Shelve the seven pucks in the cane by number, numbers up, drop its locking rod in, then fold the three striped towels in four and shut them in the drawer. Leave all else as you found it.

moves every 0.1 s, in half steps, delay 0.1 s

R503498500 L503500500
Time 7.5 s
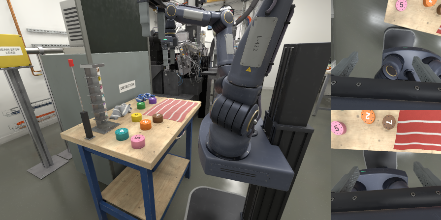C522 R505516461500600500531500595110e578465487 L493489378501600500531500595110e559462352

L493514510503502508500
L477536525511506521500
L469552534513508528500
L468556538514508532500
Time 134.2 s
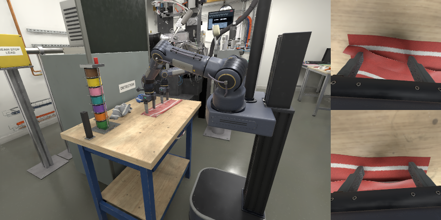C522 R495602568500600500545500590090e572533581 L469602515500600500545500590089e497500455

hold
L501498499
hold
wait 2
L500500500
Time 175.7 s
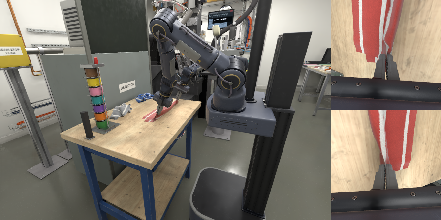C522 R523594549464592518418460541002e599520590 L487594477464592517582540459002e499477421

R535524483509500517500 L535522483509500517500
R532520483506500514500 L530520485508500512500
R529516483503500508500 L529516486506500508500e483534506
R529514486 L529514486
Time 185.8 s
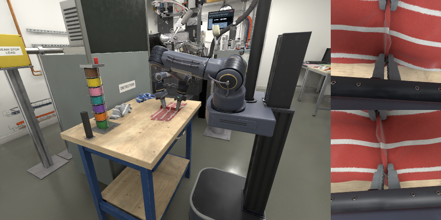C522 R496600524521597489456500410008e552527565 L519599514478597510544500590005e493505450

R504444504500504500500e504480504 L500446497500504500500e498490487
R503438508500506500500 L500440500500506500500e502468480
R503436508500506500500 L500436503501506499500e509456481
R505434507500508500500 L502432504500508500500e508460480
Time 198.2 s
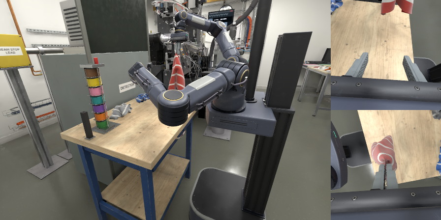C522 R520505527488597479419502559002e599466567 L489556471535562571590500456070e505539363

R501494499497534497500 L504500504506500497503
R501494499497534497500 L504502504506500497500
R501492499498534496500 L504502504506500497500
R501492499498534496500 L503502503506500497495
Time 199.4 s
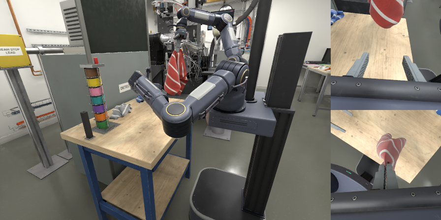C522 R519502526481597487484510598002e604457557 L490558473539549578590499456068e508549364

R503492497497532497500 L504502504507500498500
R504494498497532497500 L504502504506500497500
R503494500497534497500 L504500504506500497494
R503494500498536496500 L504500504506500497500
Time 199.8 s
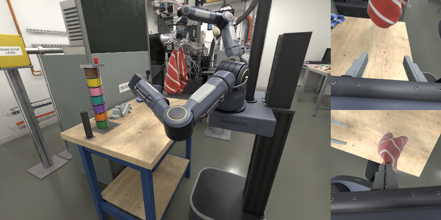C522 R519500526481598490509512599002e605454554 L491559474540544580590500456071e509553364

R503492497498534496500 L504502504506500497500
R503492497497534497500 L503502503507500498505
R503494500497534497500e496498496 L503500503507500498500
R501492499497532500500 L503500503506500497500
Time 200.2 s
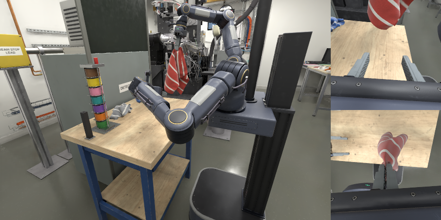C522 R519499525481598493535513593003e605453552 L491559475541540582590500456065e510556364

R499492499496532502500 L504502504506500497500
R499490499496534504500 L504502504506500497500
R500490500496534504500 L504500504506500497503
R501492499496534504500 L503500503506500497500
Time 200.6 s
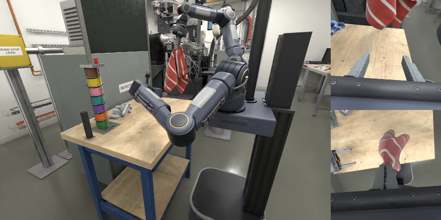C522 R518497525478598496560517578003e606451549 L491560476542534584590500456065e511559365

R500492497495534506500 L504502504506500497500
R499492499493534505500 L504502504507500498495
R500490500494534503500 L504500504507500498500
R500490500496534504500 L504500504506500497500
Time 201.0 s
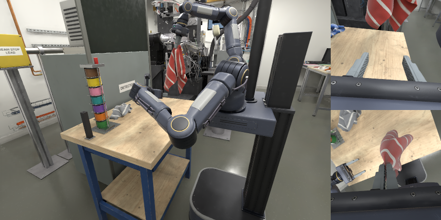C522 R518496525475597497575521563003e607450547 L492560477542530585590500456068e512562366

R501490499496534504500 L506502503506500497497
R501492499494532503500 L504502501506500497500
R500492500496532504500 L503502503506500497500
R500490500496534504500 L502502504506500497500
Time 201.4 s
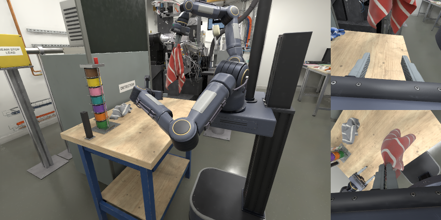C522 R517494525472596501589526538003e609448545 L492561477543525587590499456063e514566367

R500490500496534504500e497500500 L504500504506500497500
R500492500496534504500 L504500504507500498503
R500492500494534503500 L504500504507500498500e504506501
R501490499494532503500 L503500503506500497500e501498496
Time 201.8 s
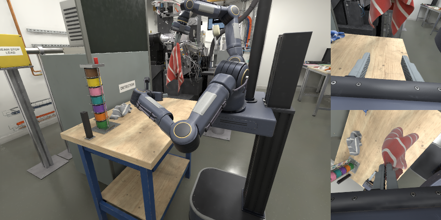C522 R516493525470595505594529516003e608448544 L492561478544520588590500456063e515568368

R501490499495532506500 L503502503506500497495e501498496
R500492500495534506500 L503502503506500497500
R500492500496534504500 L504500501506500497500
R500492500496534504500 L504500504506500497505
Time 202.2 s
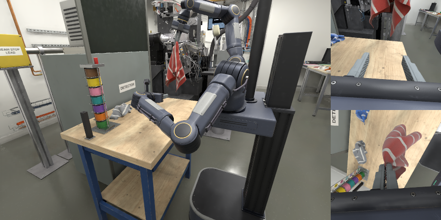C522 R516491524469595509594532491003e608448543 L493562479544515588590499455066e516568367

R501490499496534504500 L504500504507500498500e501500499
R503490500494532503500 L504500504507500498500e498494496
R501492499494530503500 L503502503504500498500e500498497
R503496500497520503500
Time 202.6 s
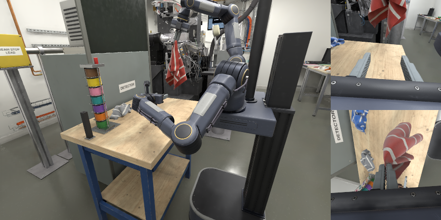C522 R516489524469594514587534463003e606447542 L493562479544510589590500455061e516569367

L503498500501500499500
R504498501
hold
hold
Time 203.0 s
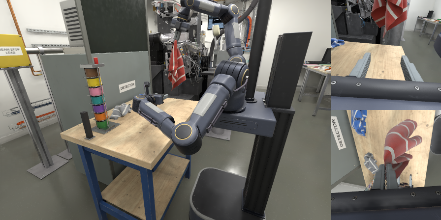C522 R516489524469594515584534458003e606447542 L493562479544508589590499456061e517569367

hold
hold
hold
L503498503
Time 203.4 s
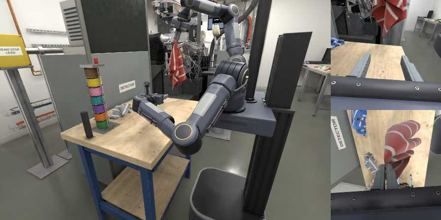C522 R516489524469594515584534458003e606447542 L493562479544508589590499455061e516569367

hold
L504500501
hold
hold
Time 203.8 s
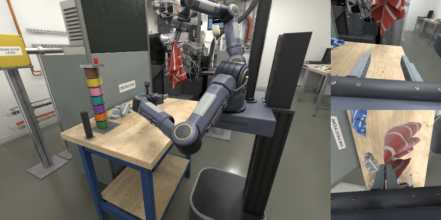C522 R516489524469594515584534458003e606447542 L493562480544508589590499455061e516569368

hold
hold
hold
hold
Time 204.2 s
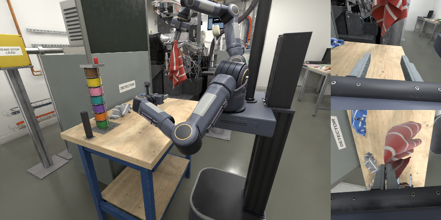C522 R516489524469594515584534458003e606447542 L493562480544508589590499455061e517569368

hold
hold
hold
hold
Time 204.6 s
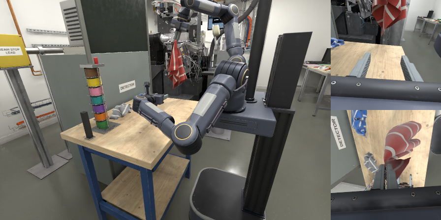C522 R516489524469594515584534458003e606447542 L493562480544508589590499455061e516569368

hold
hold
hold
hold
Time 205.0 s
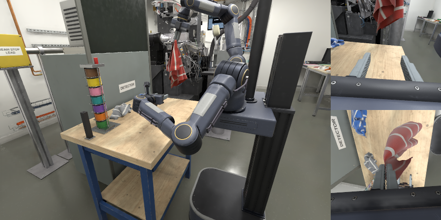C522 R516489524469594515584534458003e606447542 L493562480544508589590499455061e516569368

hold
hold
hold
hold
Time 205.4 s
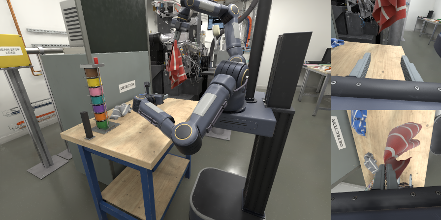C522 R516489524469594515584534458003e606447542 L493562480544508589590499455061e516569368

hold
hold
hold
hold
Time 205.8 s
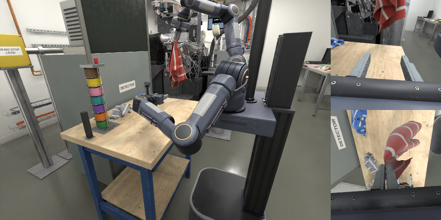C522 R516489524469594515584534458003e606447542 L493562480544508589590499455061e516569368

hold
hold
hold
hold
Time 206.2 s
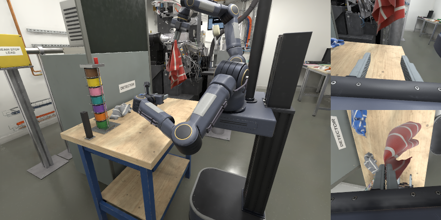C522 R516489524469594515584534458003e606447542 L493562480544508589590499455061e516569368

hold
hold
hold
hold
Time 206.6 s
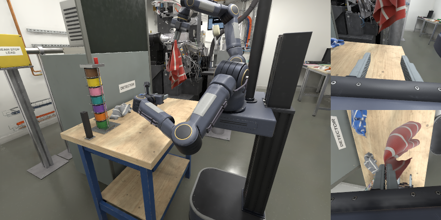C522 R516489524469594515584534458003e606447542 L493562480544508589590499455061e516569368

hold
hold
hold
hold
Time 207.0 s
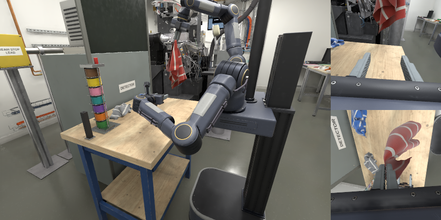C522 R516489524469594515584534458003e606447542 L493562480544508589590499455061e516569368

hold
hold
hold
hold
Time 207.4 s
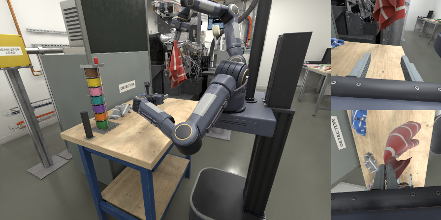C522 R516489524469594515584534458003e606447542 L493562480544508589590499455061e516569368

hold
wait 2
L504466517501500501494
L506434532503500500488
L507424539
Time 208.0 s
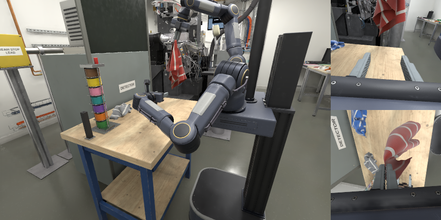C522 R516489524469594515584534458003e606447542 L494555483544508589590500455060e513566369

L509424538503500500483
R503498500 L507424536504500498500
L509424538504500498494
L509424538e466470528
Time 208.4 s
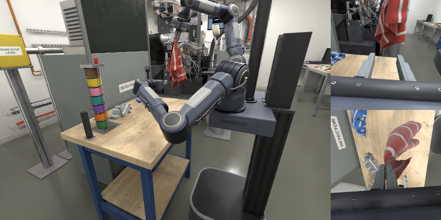C522 R516489524469594515584534458003e606447542 L495541490545506589589500455037e507560372

L509426541504498498500e466468531
L510444542e470472530
L517462543e474480531
L520480540
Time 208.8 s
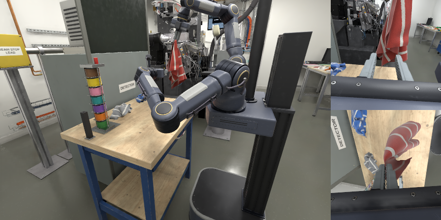C522 R516489524469594515584534458003e606447542 L497528499544504590590500456037e499553378

L521492539500500500503
L520498537
L520500537
L521500536500500500496
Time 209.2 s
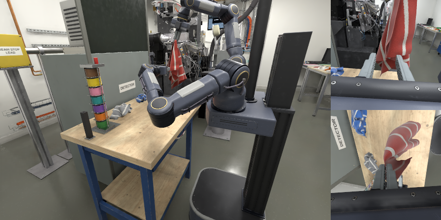C522 R516489524469594515584534458003e606447542 L501526508544504590590500456040e495551384

L521498533
L514498521
L505500507501500501505
hold
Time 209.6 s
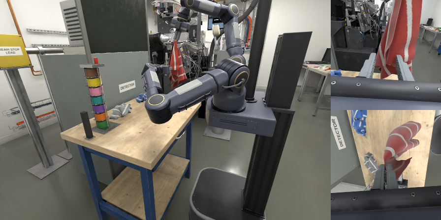C522 R516489524469594515584534458003e606447542 L504526514544504590590500456035e493549389

hold
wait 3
L503498503
L506498505500500500465
hold
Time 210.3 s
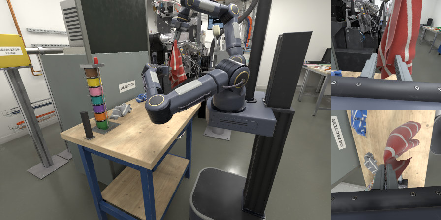C522 R516489524469594515584534458003e606447542 L504526514544504589590500455035e493550389

hold
hold
hold
hold
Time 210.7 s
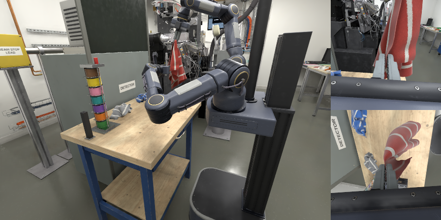C522 R516489524469594515584534458003e606447542 L504526515545504589590500455002e493549389

hold
hold
R503500500500500500538
hold
hold
R503498500
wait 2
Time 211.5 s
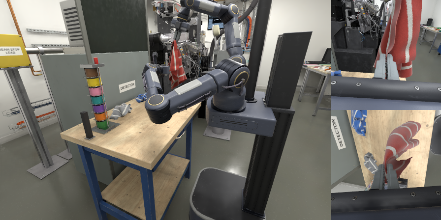C522 R516489524469594515584534458012e606447542 L504526515544504589590500455002e493549389

hold
hold
R503496500
R503482500
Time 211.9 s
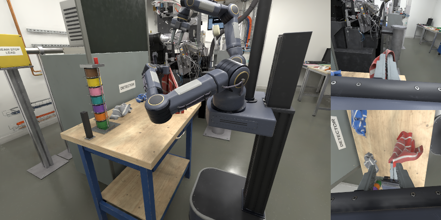C522 R516489524469594515584534458041e606447542 L504526515544504589590500455002e493549389

R504474501500496500500 L501496499
R507484510501484499500 L501492496497500500500
R514500518504474498500 L501486490494500503500
R515506522506468497500 L501484487493500505500
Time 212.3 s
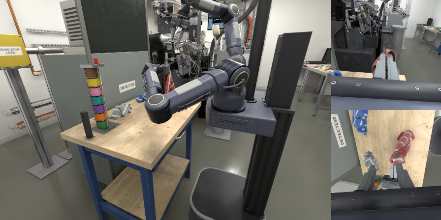C522 R516485525469594514587534463041e607447542 L504526514544504589590500456002e492548389

R515506522506466497500 L500484489493500505500
R514506521504466498500 L498484490493500502500
R514506521503468497500 L500484489493500502500
R518506522504466496500 L500484489494500503500
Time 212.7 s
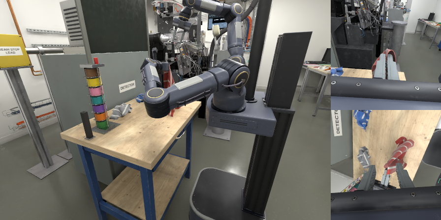C522 R519487530468594510593533487041e613446541 L503523512544510589590500456002e491542387

R517506523506466497500 L500484489494500503500
R515506522504468498500 L500484489493500505500
R516506521504466498500 L500484489493500505500
R516506521506466497500 L500484489494500503500
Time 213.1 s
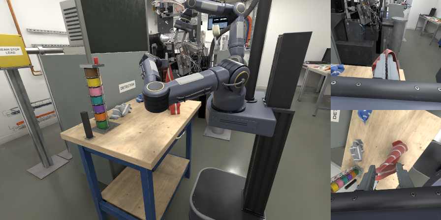C522 R522489535468595504594531515041e618446539 L502519509544517588590500456002e491534384

R516508521506468497500 L501484487494500503500
R515508522504468496500 L498484487494500503500
R515508519504466496500 L500484489493500502500
R514508518506466497500 L500484489492500503500
